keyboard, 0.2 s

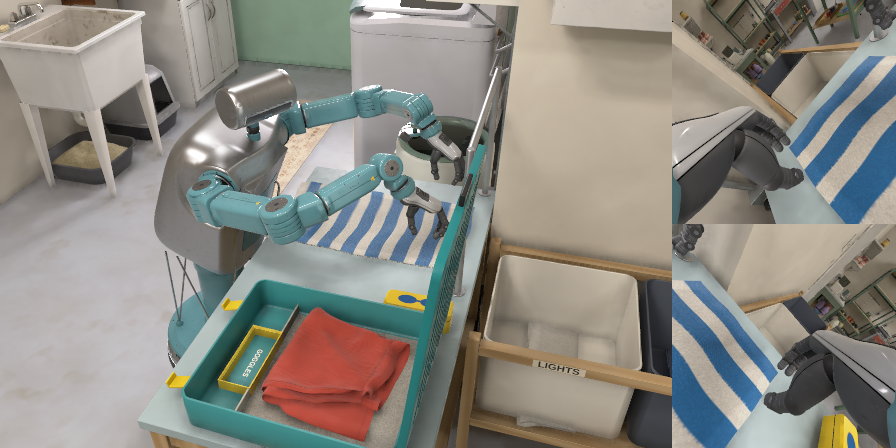R 196 990 1365, 0 100 0, 99 0 -15, 40, tips 15 19 124, 21 74 125, 4 74 125. L 285 991 1628, -1 100 0, -87 -1 48, 40, tips 15 -20 125, 21 -74 125, 4 -74 125. Base. Camera 1893, -2 57 82, 100 4 0

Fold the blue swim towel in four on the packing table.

R> d23 f14 s6 L> d23 f13 s8
